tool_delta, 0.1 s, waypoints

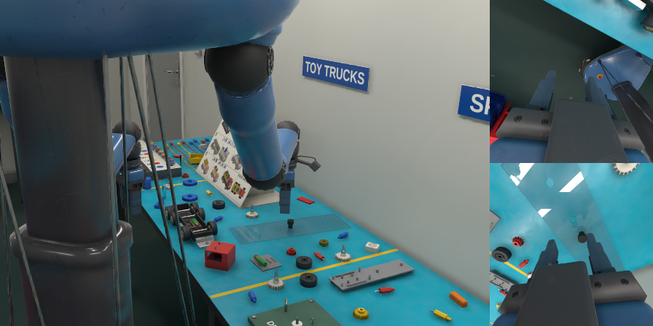R 126 584 1385, 0 100 -4, 4 4 100, 51. L -327 577 1349, 0 100 0, 63 0 -78, 52. Base. Camera 668, 0 31 95, 100 -1 0

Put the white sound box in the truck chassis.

R404469499501500511500 L500500500500502500500 B500499500
